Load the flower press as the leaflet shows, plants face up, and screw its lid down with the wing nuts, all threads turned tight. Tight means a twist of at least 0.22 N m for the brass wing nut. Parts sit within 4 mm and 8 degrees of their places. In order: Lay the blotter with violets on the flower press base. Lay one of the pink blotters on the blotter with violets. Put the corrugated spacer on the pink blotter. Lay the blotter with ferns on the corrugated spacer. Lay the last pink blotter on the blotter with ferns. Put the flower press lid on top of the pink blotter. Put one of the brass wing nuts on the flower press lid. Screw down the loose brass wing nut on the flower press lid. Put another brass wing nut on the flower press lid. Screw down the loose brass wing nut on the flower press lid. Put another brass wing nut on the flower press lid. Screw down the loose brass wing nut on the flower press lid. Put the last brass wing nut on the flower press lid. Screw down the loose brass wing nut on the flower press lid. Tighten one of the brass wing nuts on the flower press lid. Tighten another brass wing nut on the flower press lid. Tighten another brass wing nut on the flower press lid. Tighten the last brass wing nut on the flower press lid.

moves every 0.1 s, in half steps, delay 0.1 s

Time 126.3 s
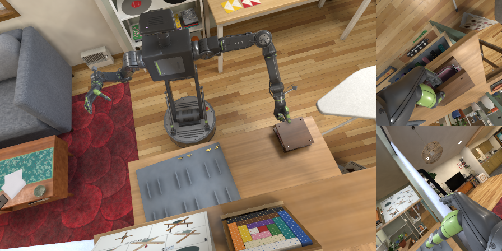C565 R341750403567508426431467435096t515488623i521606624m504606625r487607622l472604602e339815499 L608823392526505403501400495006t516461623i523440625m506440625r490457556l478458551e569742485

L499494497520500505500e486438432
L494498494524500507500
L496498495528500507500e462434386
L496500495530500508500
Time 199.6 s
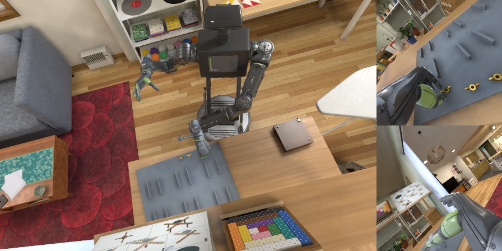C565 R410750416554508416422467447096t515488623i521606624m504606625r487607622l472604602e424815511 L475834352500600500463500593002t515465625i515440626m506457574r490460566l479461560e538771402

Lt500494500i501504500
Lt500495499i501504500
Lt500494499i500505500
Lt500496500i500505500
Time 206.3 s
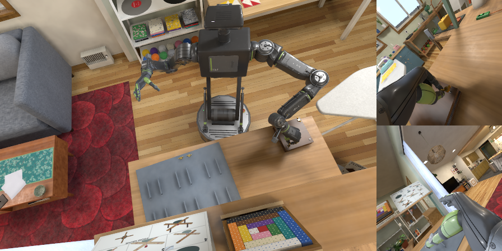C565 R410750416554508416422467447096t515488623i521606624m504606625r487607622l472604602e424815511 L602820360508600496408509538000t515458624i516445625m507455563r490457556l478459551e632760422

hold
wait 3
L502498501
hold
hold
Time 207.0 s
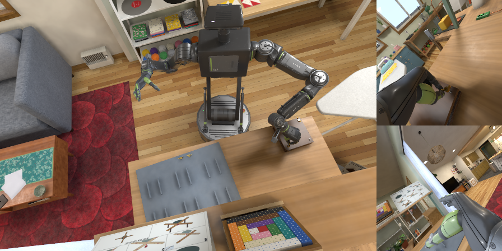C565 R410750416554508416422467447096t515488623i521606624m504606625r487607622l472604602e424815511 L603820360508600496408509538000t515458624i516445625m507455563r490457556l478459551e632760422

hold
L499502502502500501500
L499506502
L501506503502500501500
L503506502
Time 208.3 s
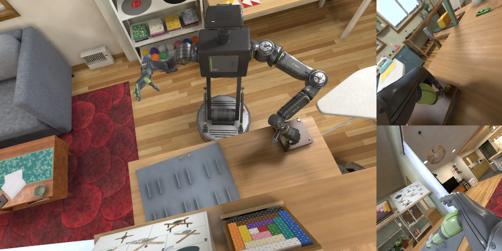C565 R410750416554508416422467447096t515488623i521606624m504606625r487607622l472604602e424815511 L603824360507600497408508538000t515458624i516445626m507455563r490457556l478459551e632762422

Lt500503500i500497500
Lt500505500i500495500
Lt500511500i499491500m500500502r500502504l501501504
Lt500509500i499494500m500501507l500501503
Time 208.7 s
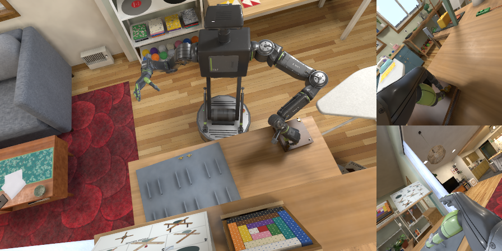C565 R410750416554508416422467447096t515488623i521606624m504606625r487607622l472604602e424815511 L603824360507600497408508538000t515462624i516441626m507455563r490457556l478459551e632762422

Li499497500m500501505r500502507l501502506
Lm500502505r500500504l500501503
Lm500501504r500500504l500500503
Lr500500502l500500502
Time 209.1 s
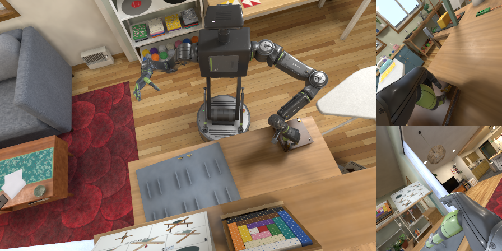C565 R410750416554508416422467447096t515488623i521606624m504606625r487607622l472604602e424815511 L603824360507600497408508538008t515470624i515436626m507457570r490459563l478461557e632762422

Lr500500502
Lm500499502r500500502
Ll501500501
Lr500501501l501500501
L498498499502508501500
L497500494505548507500
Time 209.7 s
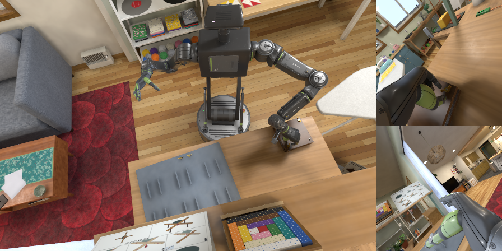C565 R410750416554508416422467447096t515488623i521606624m504606625r487607622l472604602e424815511 L603824360507600497408508538009t515470624i515436626m507457573r490459566l479461559e632762422

L496500486509590512500i500502500
L497500489507610508500t501494499i501507498r500500499
L496498491501614503500t500499500i500502500r500499500
L498496496499602502500t500493499i501508498r500500499l500500499e531480559
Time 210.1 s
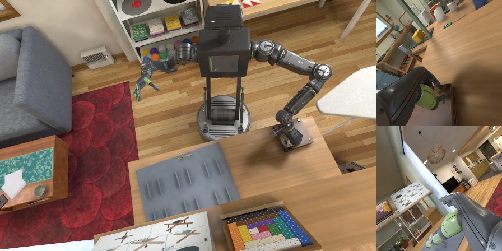C565 R410750416554508416422467447096t515488623i521606624m504606625r487607622l472604602e424815511 L602824358500600501441500581007t515469624i515438625m507457574r490460566l479461559e639759433

L496496500499590502500t501489497i502513496m500500497r500500497l500500497
L496498502499582502500t500501501i500501500m499500501r500500501l500500501
L498500503500572500500t499504501i500499500
L499500502500566500500t499505501r500500502l500500502
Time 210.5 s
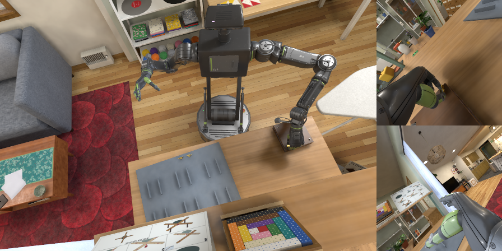C565 R410750416554508416422467447096t515488623i521606624m504606625r487607622l472604602e424815511 L602824357500600501506499600001t516464624i516440625m507457572r490460564l479461558e644756443

L500500500500564500500t498504500
L500500500498564499500t499501500
L499500502498564499500e494500483
L499498502500566500500
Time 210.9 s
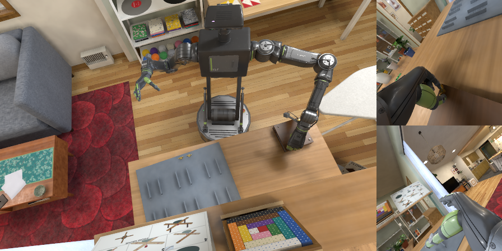C565 R410750416554508416422467447096t515488623i521606624m504606625r487607622l472604602e424815511 L602824357501600500551499586007t516469624i515438625m506457575r490460566l478461560e645756444

L500498500500570500500
L499500502500582500500t499499500
L499500502500594500500
L497500501501604498500i500502500
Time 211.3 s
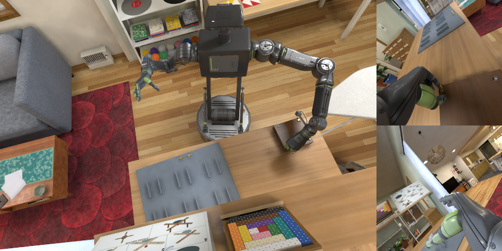C565 R410750416554508416422467447096t515488623i521606624m504606625r487607622l472604602e424815511 L602824357500600500588500548007t515469625i515437626m506456575r490460566l478461560e641758436

L499500502501612498500
L498500503501614498500i500502500
L500498504501610498500t499502500i500499500
L501492503501536498500
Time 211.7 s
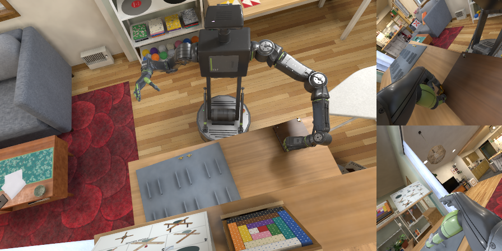C565 R410750416553508416422467447096t515488623i521606624m504606625r487607622l472604602e424815511 L602824357500600500595500470007t515469625i515438626m506457575r490460566l478461560e628762418

L502484504501444498500t500502499i500498499e545490546
L504474505498392499500t499501499e584478590
L503470506499380502500t500501500e582476602
L500478504498386503500e565478595
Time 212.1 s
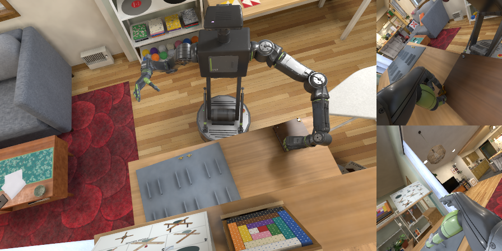C565 R410750416554508416422467447096t515488623i521606624m504606625r487607622l472604602e424815511 L602821357501600500600499498010t515471624i515437625m506456575r490460566l478461560e636760428

L497488501498396503500
L496496500499406502500t501497499
L497496501499418502500t501492498i500505499m500500498r500500499l500500499
L497496501499426502500t501497499i500499500m500500499r499500500l501500500
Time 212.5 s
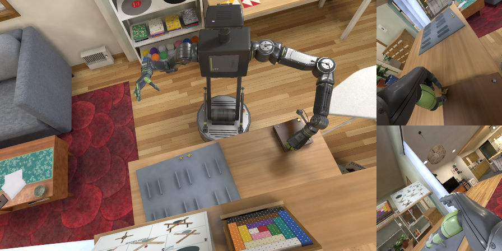C565 R410750416554508416422467447096t515488623i521606624m504606625r487607622l472604602e424815511 L602820357501600501579499561010t515471624i515436625m506456575r490460566l478461560e643757440

L497496501499430502500t501493499i501505499m500500498r500500499l501500499
L497498501499432502500t501489497i502510497m500500497r500500497l501500497
L499498502499432502500t501488496i502512496
L497498501500432500500t499508502i498494502m500500502r500500501l500500501
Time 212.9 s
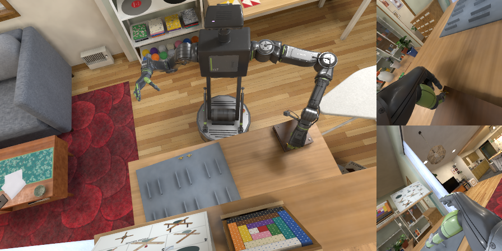C565 R410750416554508416422467447096t515488623i521606624m504606625r487607622l472604602e424815511 L602819357500600501532500595000t516460622i517445623m506456571r490460564l479461557e645755446

L498498499500426500500i498490503m500500502r500500502l500500502
L499498497500418500500m500500502
L501498498500410500500m500500501r500500501l500500501
L499498497500398500500e469508434
